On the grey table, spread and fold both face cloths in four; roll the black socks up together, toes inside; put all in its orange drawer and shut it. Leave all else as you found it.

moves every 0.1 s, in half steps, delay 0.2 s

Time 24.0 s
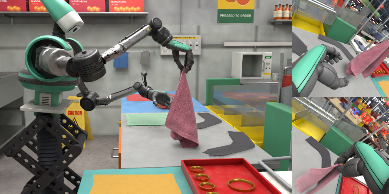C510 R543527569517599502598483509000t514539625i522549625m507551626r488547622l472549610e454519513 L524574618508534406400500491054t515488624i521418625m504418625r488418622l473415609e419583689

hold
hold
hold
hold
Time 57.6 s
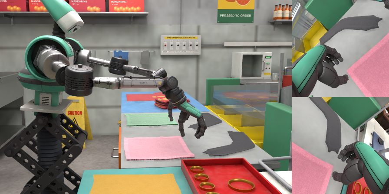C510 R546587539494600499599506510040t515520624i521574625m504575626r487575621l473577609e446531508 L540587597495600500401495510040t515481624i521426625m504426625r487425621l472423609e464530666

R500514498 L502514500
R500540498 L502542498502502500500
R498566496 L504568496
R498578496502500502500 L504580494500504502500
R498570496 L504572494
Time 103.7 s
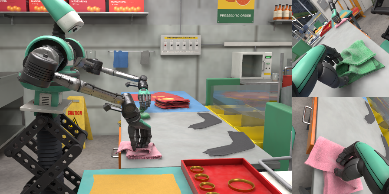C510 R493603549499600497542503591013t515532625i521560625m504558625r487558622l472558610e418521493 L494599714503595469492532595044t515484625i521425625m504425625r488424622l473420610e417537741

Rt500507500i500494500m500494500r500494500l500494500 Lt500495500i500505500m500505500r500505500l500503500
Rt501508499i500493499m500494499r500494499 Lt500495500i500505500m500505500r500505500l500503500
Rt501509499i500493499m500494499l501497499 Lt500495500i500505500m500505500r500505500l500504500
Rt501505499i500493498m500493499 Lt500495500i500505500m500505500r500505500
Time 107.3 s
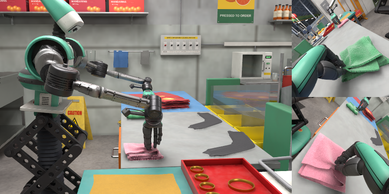C510 R506601542499600509492491599000t516541625i522553626m508550626r487547622l473549609e435531501 L502601717503593464492536593000t514463626i521449626m501450625r488453622l472451610e427541734

hold
R500502500
hold
hold
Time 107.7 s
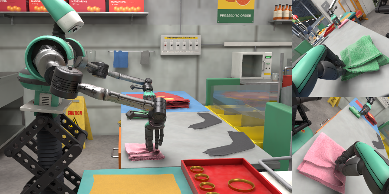C510 R507602542499599511488489599000t516541625i522553626m508550626r487547622l473549609e437532502 L502602717503593463492537592000t514462626i521449626m501450625r488453622l472451610e428542734

hold
Rt504538479i497477489m497489493r500501500l499501501 L500498502t506459479i497523489m503509495r500499500l500499500
R500498498t502520490i498491495m497499497r499509501l498508502 Lt504477490i499506498m502500498r499489502l497491501
R500498498498498500500t499493498i500510499m497515499r499517501l498519501 L500500504502500500500t502504498i500487501m501485500r499480501l499479501
R500498498t498479500i500517500m497522500r499526501l499521500 L500500504t501518499i499479500m501480500r499478501l500476500
R500496498t499476500i499519499m498521500r500518500l501519499 L500500506502500500500t501520499i499480498m502481500r501487499l501485499
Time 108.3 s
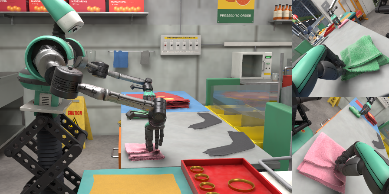C510 R507602541499599510488490599000t516541625i522555627m506551625r487552622l471553610e437532502 L502601717503593463492537592000t514462625i522447626m503447625r487447623l471446610e428541734

R500494494t499482500m499513500r501511499l502508499 L501500510504500500500t500517500i500485498m501488500r501492498l502494499
R501490490498500500500t500494500i499506499m499505500l502505499 L500500518508500501500t500506500i500495499m501495500r501495499l501496499
R501486488494502500500i500501500m500501500 L502498524512500501500t500501500m500499500
R503474490492506499500i500499500l500502500 L503492534516498501500t500499500i500502500r500498500
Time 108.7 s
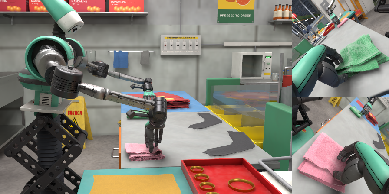C510 R507601541499600509487490599039t515520624i521574625m504574625r487573622l472574610e437532502 L502602719503594465492535593040t515481624i521426625m504427625r488429622l472427610e429541734

R505464492492512497500t500501500 L505482539522494504500
R512450499490520499500 L511454517530486504500
R518442505488528499500 L517426485536474505500
R525446508492534499500 L528422456530462506500e459450533
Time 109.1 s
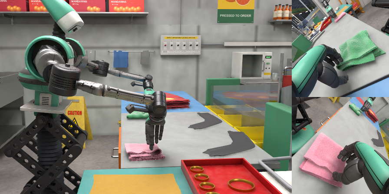C510 R508595538500600504494496600039t515520624i521574625m504574625r487574622l473576609e434528500 L503599726502598478488522597039t515480624i521427625m504426625r488426622l472424609e427536736

R530458506498538500500 L537436437518456505500
R532466507500536500500 L542456435510458503500
R530472506500530500500 L537470441506464502500
R524478504500522498500 L528478456504472502500
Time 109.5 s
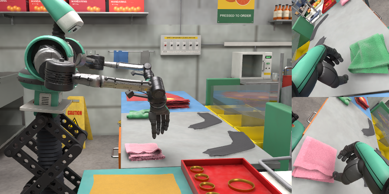C510 R512586540500600500515500599039t515520624i521574625m504574625r487574622l472576609e433526498 L509586719501600496465504594039t515480624i521427625m504426625r488426622l472424609e422529741

R516484505500516498500 L521482468502482500500
R508490503 L509490483500490500500
R502496500500504500500
L500500500
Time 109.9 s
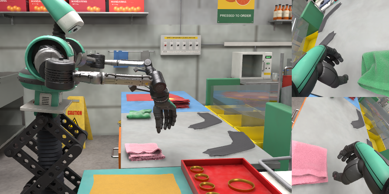C510 R518581541500600500532500595039t515520624i521574625m504574625r487574622l472576609e433525498 L515581710500600500447500585039t515480624i521427625m504426625r488426622l472424609e423528740

hold
R502500500 L498500500500498500500t500498500i500502500m500503500r500503500l500503500
R520502504500508500500e517500507 L490502499500486500500t500495500i500504500m500505500r500505500l500505500
R544506508500518500500e529502514 L478506498500472500500m500505500r500505500l500505500
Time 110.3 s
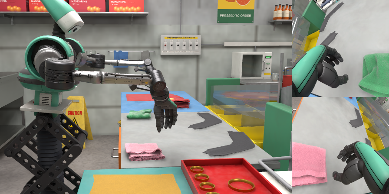C510 R518581541500600500534500594039t515520624i521574625m504574625r487574622l472576609e433525498 L516581709500600500445500584039t515480624i521427625m504426625r488426622l472424609e423528741

R565508511498526500500e542506524 L468510497500458500500t500496500i500504500m500505500r500505500l500505500
R579510513498532500500 L460514497500450500500t500497500i500504500m500504500l500504500
R585508515500536498500 L458512495500446500500t500497500i500504500
R587510515500538498500 L456512492500444502500t500501500i500499500m500501500
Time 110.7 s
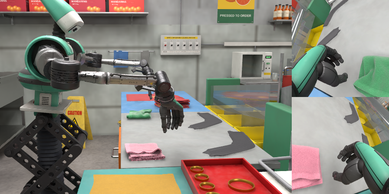C510 R528582542499600500547501588039t515520624i521574625m504574625r487574622l472576609e441526503 L511582708500600500427500569028t515475624i521432625m504432625r488433622l472430609e413525745

R589510513498536498500 L458512493500442502500t500493498i500503499m500502499
R589510513498536498500 L458512495500442500500t499499500i500501500m500501500
R587510515498536498500 L462514495500444500500t500495500i500502500m500501500
R585508515498536498500 L464518495500446500500t501488497i500506499m500503499
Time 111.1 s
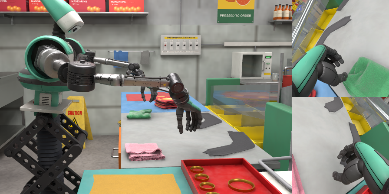C510 R544584545499600500566500575039t515520624i521574625m504574625r487574622l472576609e450528510 L503585707499600501408499539024t516473624i521433625m504435625r488434622l472432609e404522747

R577508512498532498500 L474528496500460500500t500501500i500500501m500499500
R565508509498528498500 L482540499500478500500t499504501
R549506508498522498500 L490542499
R536502507498516498500 L496534500500498500500t500503501
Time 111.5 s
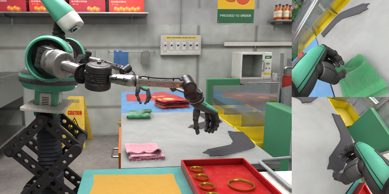C510 R563586548499600500584501555039t515520624i521574625m504574625r487574622l472576609e464530527 L495590706500600500400500502015t516466623i521437625m504436625r488434622l472432609e399521747

R520500502 L500518500
L500506500
R500500500500500500500
hold
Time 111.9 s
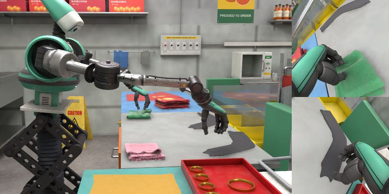C510 R570587549500600500589500546039t515520624i521574625m504574625r487574622l472576609e467529533 L495596706500600500400500500022t515472624i521435626m504434625r488434622l472432609e400523747

hold
L500502500
L500518500498498500500
L498534500
L498536500
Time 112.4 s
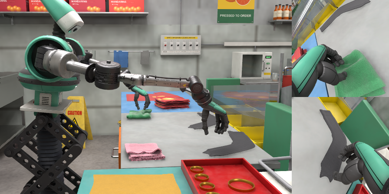C510 R570587549500600500589500546039t515520624i521574625m504574625r487574622l472576609e467529533 L495596706500600500400500500022t515472624i521435626m504434625r488434622l472432609e400523747

L500528500
L500516500
hold
hold
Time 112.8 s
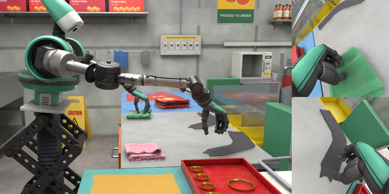C510 R570587549500600500589500546039t515520624i521574625m504574625r487574622l472576609e467529533 L495603706500600500400500500021t515472624i521435626m504435625r488434622l472432609e402525747

L500502500500500502500i500499499
hold
hold
Lm499499501
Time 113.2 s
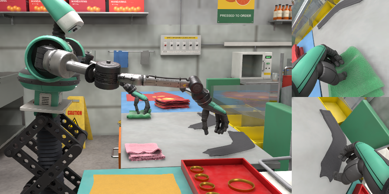C510 R570587549500600500589500546039t515520624i521574625m504574625r487574622l472576609e467529533 L495603706500600500400500500021t515471624i521435625m504435625r488434622l472432609e402525747

hold
L500502500
Lt500501501i500499501m500499501
hold
Lm500498501
Lm500498501
Lt500501500i501500500
hold
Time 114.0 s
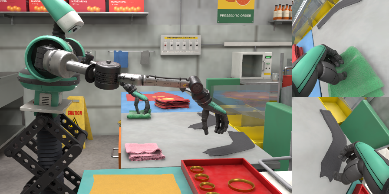C510 R570587549500600500589500546039t515520624i521574625m504574625r487574622l472576609e467529533 L495603706500600500400500500022t515472625i521434626m504435625r488434622l472432609e402525747

hold
Lm500497500l500499500
L502502500t500508499i500493500m501491500r500494500l500494500
L504502500t500512499i499489500m501486500r500491500l500491500
L506502500t500513499i499488500m501485500
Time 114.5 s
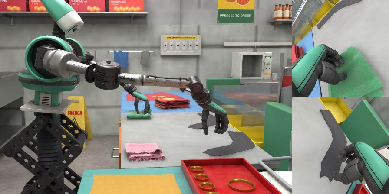C510 R570587549500600500589500546039t515520624i521574625m504574625r487574622l472576609e467529533 L495603706500600500400500500022t515472625i522434625m504435625r488434622l472432609e402525747

L506502500t500510500i499491500m500489501
L506502500m500493501
L508500501t500497500i500501499m499498500r500503500l501503500
L508502501t501486499i500507499m499503500r500504500
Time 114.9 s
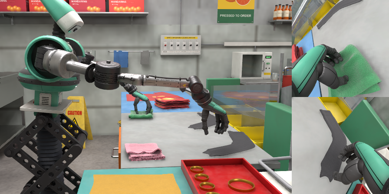C510 R570587549500600500589500546039t515520624i521574625m504574625r487574622l472576609e467529533 L496604706500600500400500500047t515484624i521422625m505422625r488425622l472423609e403526747

L506502499t502474495i500513498m500507499
L504502500t503466490i500518497m500509499
Lt502477493r500502500l500502500
Lt500494499i500506499r500504500l500505500
